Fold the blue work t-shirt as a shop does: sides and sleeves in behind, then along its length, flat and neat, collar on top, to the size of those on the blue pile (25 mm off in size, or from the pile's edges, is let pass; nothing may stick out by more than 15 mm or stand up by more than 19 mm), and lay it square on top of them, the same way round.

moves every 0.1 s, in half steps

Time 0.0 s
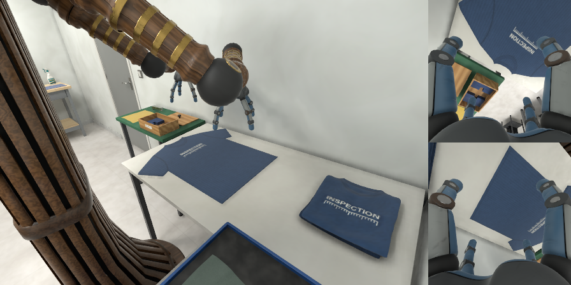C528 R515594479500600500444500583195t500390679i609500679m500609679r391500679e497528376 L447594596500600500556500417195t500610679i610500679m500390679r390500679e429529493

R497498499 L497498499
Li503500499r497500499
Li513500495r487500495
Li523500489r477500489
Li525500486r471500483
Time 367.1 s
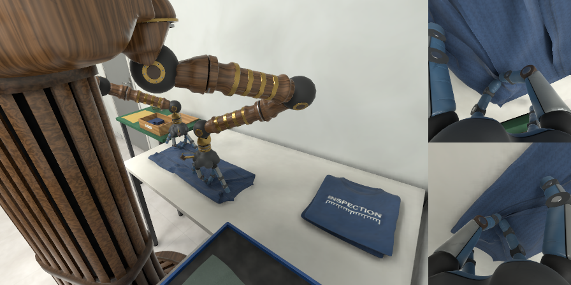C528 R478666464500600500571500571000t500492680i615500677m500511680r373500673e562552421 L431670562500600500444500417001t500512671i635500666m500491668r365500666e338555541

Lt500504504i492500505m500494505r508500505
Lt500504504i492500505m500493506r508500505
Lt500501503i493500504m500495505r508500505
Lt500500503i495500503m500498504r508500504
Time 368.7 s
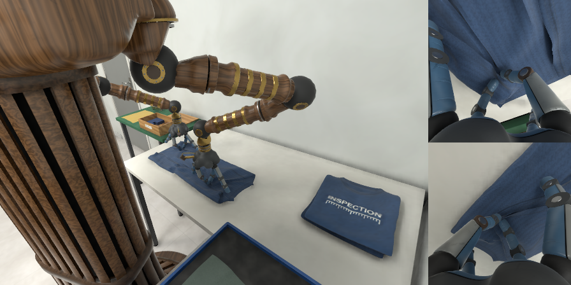C528 R478666464500600500571500571000t500492680i615500677m500511680r373500673e562552421 L431670562500600500444500417013t500516678i642500661m500483677r358500661e338555541

Lr498500498
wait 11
Li504500496
hold
hold
hold
R503482503 L498492501
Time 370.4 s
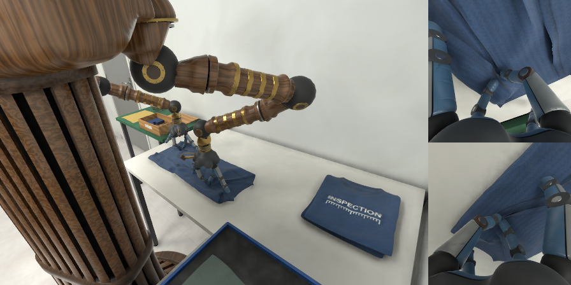C528 R478666464500600500571500571000t500492680i615500677m500511680r373500673e562552421 L431670562500600500444500417013t500516678i639500663m500483677r359500662e338555541

R508462508e509464507 L497486499
R514450512e510450509 L497482499
R518444516 L497480499
R524440522 L498476501t500508501i505500496m500495501r495500496
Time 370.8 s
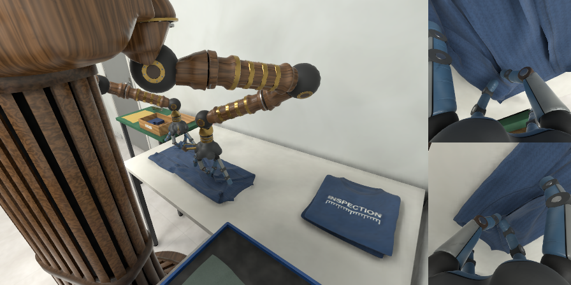C528 R482655467500600500571500571000t500492680i615500677m500511680r373500673e564542421 L431666562501600500445500417015t500516678i639500663m500481678r359500662e337553542

R530438526 L497474499500502500500t500511501m500492501
R539436531e510426498 L498472496
R545434535 L497472493500504500500t500505500i504500496r498500498e500480506
R552438541 L496470491500506500500
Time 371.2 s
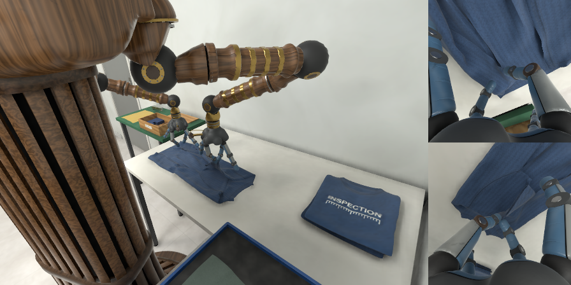C528 R491641474500600500571500571000t500492680i615500677m500511680r373500673e566526419 L431660561501600500442501418033t500527679i644500660m500474679r355500658e336549543

R556444546 L498468490500506500500
R561452548 L497470488500506500500i504500496
R564460549 L497472488500506500500
R567468550501500497500e500462496 L497472488500506500500i505500496
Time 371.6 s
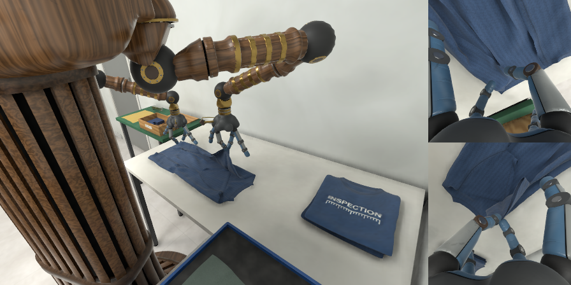C528 R506631485500600500571500571000t500492680i615500677m501511680r373500673e567514415 L431654559501600500439501421034t500527679i642500661m500474679r354500658e334545544

R567474550503500497500e499470498 L498472486500506500500
R564478549505500496500e499480498 L496474486500506500500
R560484544505500496500e497492503 L496478486500504500500i501500499
R554488540505500496500e497494508 L497478488500504500500
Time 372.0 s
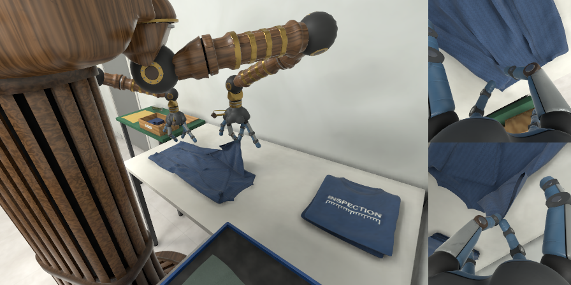C528 R519627495502600502571497571000t500492680i615500677m501511680r373500673e567509414 L430649557501600501436501423034t500527679i646500657m500474679r354500658e332542544

R548492536505500496500 L499480487500506500500
R539494531 L498484490
R530496524503500497500 L498488490501502497500
R516498513
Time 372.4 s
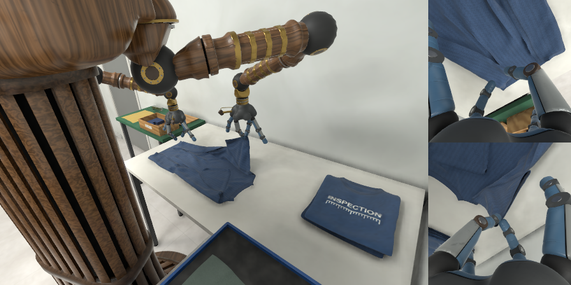C528 R528626502504600504570494571000t500492680i615500677m500511680r373500673e567509415 L431646555501600501434502425034t500527679i646500657m500474679r354500658e331540545

L497496497500502500500
hold
hold
hold
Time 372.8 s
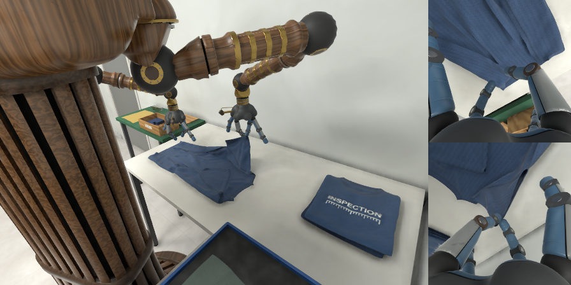C528 R529626502505600505570493571000t500492680i615500677m500511680r373500673e567509415 L431645555501600501433502426034t500527679i646500657m500474679r354500658e331540545

hold
hold
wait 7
R500490500 L506498498500498500500
R502484499 L516496496e525498503
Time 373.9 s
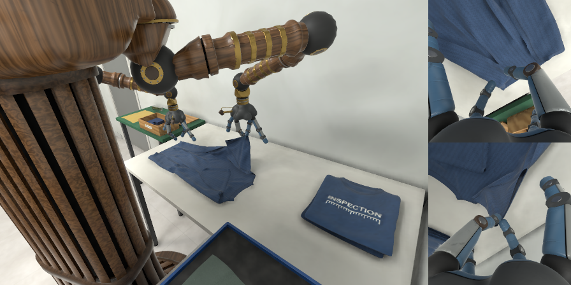C528 R529626502505600505570493571000t500492680i615500677m500511680r373500673e567508415 L431645555501600501433502426034t500527679i646500657m500474679r354500658e332540545

R504478500 L524494496500498500500
R504474500 L529492497500496500500
R505470502e497480503 L533494495
R507468501 L534492494502498499500
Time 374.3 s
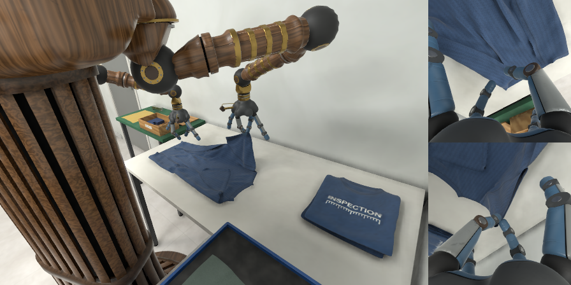C528 R531621503505600505570493571000t500492680i615500677m501511680r373500673e566505413 L438644554501600501435501424034t500527679i646500657m500474679r354500658e338540545

R507470501 L533492495502496499500
R504472500 L530494494499496498500
R504476500 L526494496499498498500
R503482501 L518496497
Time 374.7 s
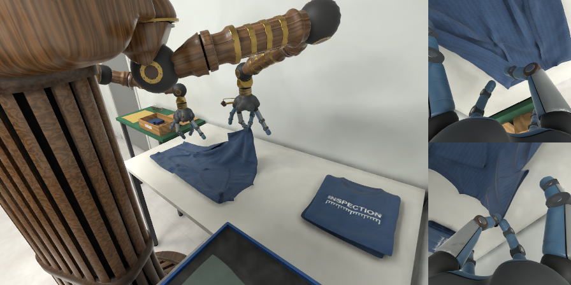C528 R532615503505600505570493571000t500492680i615500677m501511680r373500673e566501412 L445643553501600501437501423034t500527679i646500657m500474679r354500658e344541545

R500488500 L508496499
L501498497
hold
R497498499
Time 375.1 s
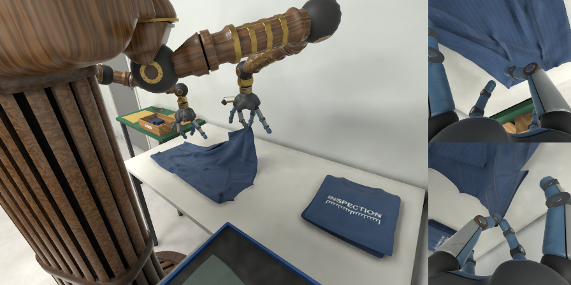C528 R533614504505600505570493571000t500492680i615500677m501511680r373500673e566500412 L447643553501600501437502423034t500527679i646500657m500474679r354500658e346541545

L497498499500498500500
hold
hold
hold
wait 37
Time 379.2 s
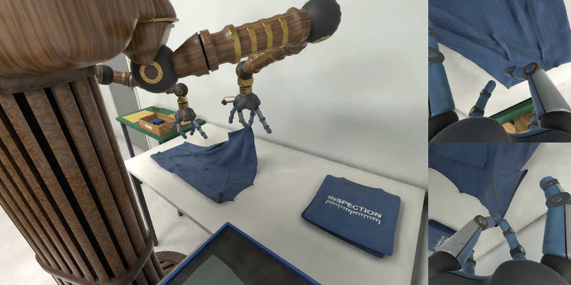C528 R533614504505600505570493571000t500492680i615500677m501511680r373500673e566501412 L447643553501600501437502422034t500527679i646500657m500474679r354500658e346541545

R501508508
R506518519501500497500
R509528527
R511536532e498528536
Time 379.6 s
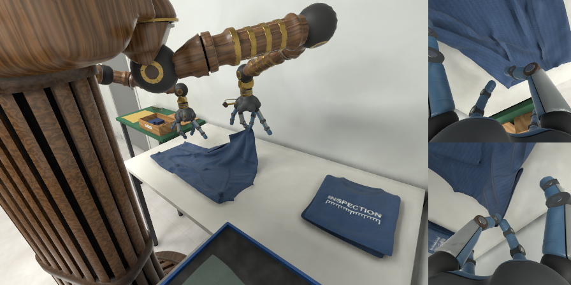C528 R535618507505600505570492571000t500492680i615500677m501511680r373500673e566504415 L446643553501600501437502422034t500527679i646500657m500474679r354500658e346541545

R513540536502500499500e495534541 Le509498501
R514542538e495538541
R514544538503500497500
R515544537
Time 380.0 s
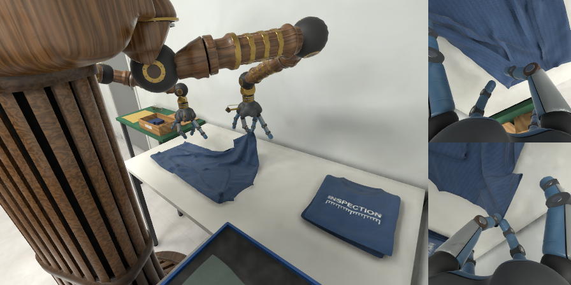C528 R539629517506600506570491571000t500492680i615500677m501511680r373500673e565511423 L447643553501600501437502422034t500527679i646500657m500474679r354500658e346540545

R512542534
R512540530504500498500
R510532524
R508524518e493520525
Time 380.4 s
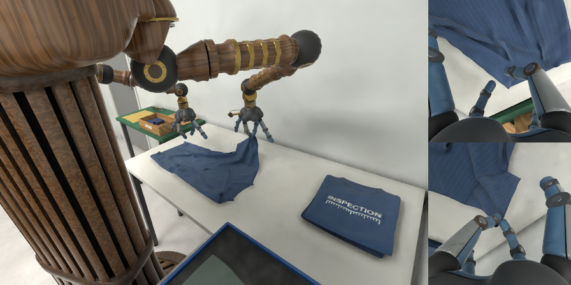C528 R542638523506600507570491571000t500492680i615500677m501511680r373500673e564519428 L447643553501600501437502422034t500527679i646500657m500474679r354500658e346540545

R502510510e493508520
R499500503501500497500e498504510
hold
R497498497
